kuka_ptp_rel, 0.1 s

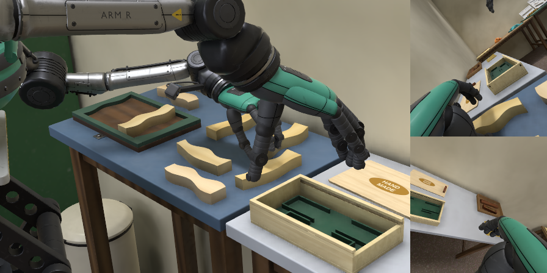R joints 36 113 -38 121 91 -44 23, 413 -420 269, 0 0 -100, 100 0 0, 96, tips 15 -12 123, 21 106 124, 4 106 125, -13 107 122, -28 104 102. L joints 23 21 -22 82 83 -55 -65, 531 59 56, 20 -44 -88, -38 79 -48, 61, tips 15 -9 124, 23 -84 125, 6 -85 125, -10 -39 64, -21 -38 58. Torso joints 326. Base. Camera 132 -1086 638, 22 88 -41, 96 -28 -8

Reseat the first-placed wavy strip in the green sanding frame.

L: PTP_REL {A1 2.86, A2 0.01, A3 -3.20, A4 0.33, A5 -6.18, A6 -1.77, A7 7.25}
L: GRIP(61.4)
